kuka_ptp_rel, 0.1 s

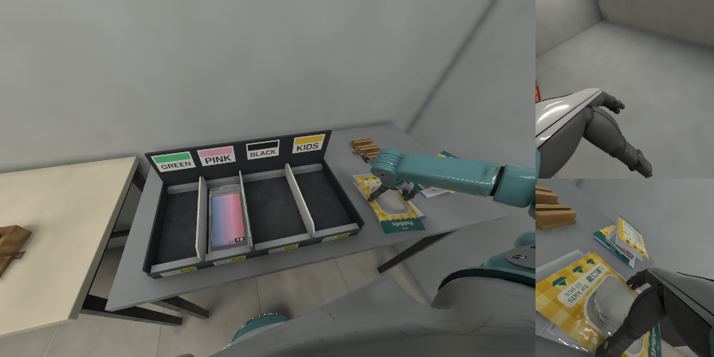R joints 34 79 -55 102 44 -93 133, 340 -567 27, -1 -3 -100, -25 -97 3, 96, tips 15 -18 120, 21 112 121, 4 112 122. L joints 140 62 -24 134 69 -115 136, 207 298 752, 83 -50 24, -45 -86 -24, 96, tips 15 12 123, 21 -106 124, 4 -106 125. Torso joints 341. Base. Head -20 48. Camera 131 -27 555, 63 -23 -74, -34 -94 0

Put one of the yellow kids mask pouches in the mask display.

R: PTP_REL {A1 0.02, A2 0.08, A3 0.04, A4 0.09, A5 0.06, A6 -0.05, A7 -0.02}
R: GRIP(92.8)
R: SET_thumb({thumb_x 0.0, thumb_y 2.4, thumb_z 0.6})
R: SET_index({index_x 0.0, index_y -3.3, index_z 0.7})
R: SET_middle({middle_x 0.0, middle_y -3.6, middle_z 0.2})
